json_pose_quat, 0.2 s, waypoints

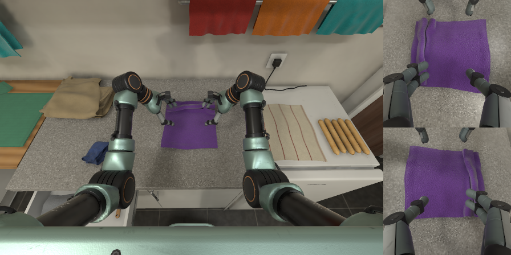R 583 -66 251, 14 52 -84, 98 0 17, 72, tips 0 -45 145, 12 44 147, -12 44 146. L 582 84 251, 15 -52 -84, -98 -1 -18, 72, tips 0 45 145, 12 -44 146, -12 -44 146. Base. Head 0 56. Camera 126 0 829, 55 0 -83, 0 -100 0
{"right": {"position": [0.583, -0.066, 0.251], "rotation": [0.133, -0.660, -0.696, -0.250], "gripper": 0.072, "thumb": [0.000, -0.045, 0.145], "index": [0.012, 0.044, 0.147], "middle": [-0.012, 0.044, 0.146]}, "left": {"position": [0.582, 0.084, 0.251], "rotation": [0.130, 0.663, -0.692, 0.252], "gripper": 0.072, "thumb": [0.000, 0.045, 0.145], "index": [0.012, -0.044, 0.146], "middle": [-0.012, -0.044, 0.146]}, "base": [0.000, 0.000, 0.000], "head": [0.000, 0.980]}

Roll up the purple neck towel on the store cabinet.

{"right": {"position": [0.568, -0.067, 0.245], "rotation": [0.142, -0.660, -0.695, -0.250], "index": [0.012, 0.044, 0.146]}, "left": {"position": [0.567, 0.085, 0.245], "rotation": [0.140, 0.664, -0.690, 0.252], "thumb": [0.000, 0.046, 0.146]}}
